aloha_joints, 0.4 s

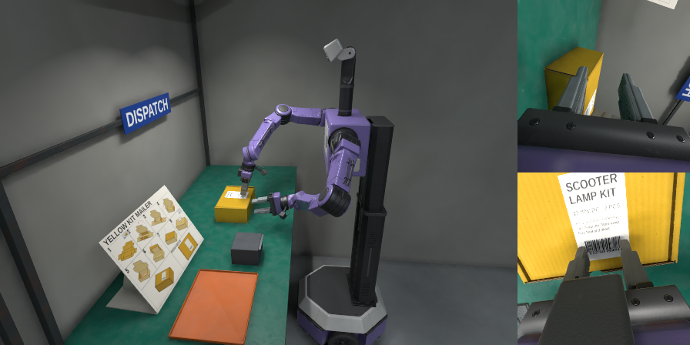R joints 100 -1 60 75 -63 -71 94, 540 57 107, 21 0 -98, 0 -100 0, 44. L joints 27 70 98 131 153 -81 44, 452 233 113, 98 0 -17, 17 0 98, 44. Torso joints 795. Base. Camera 241 1463 797, 14 -91 -38, -99 -14 -3
[0.470, 1.227, 1.702, 2.288, 2.664, -1.417, 0.762, 0.46, 1.753, -0.014, 1.040, 1.308, -1.104, -1.239, 1.634, 0.47, 0.795, 0.000, 0.000, 0.000]

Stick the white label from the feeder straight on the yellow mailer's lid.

[0.492, 1.354, 1.715, 2.327, 2.651, -1.339, 0.797, 0.46, 1.867, 0.001, 1.153, 1.209, -0.913, -1.444, 1.556, 0.47, 0.795, 0.000, 0.000, 0.000]
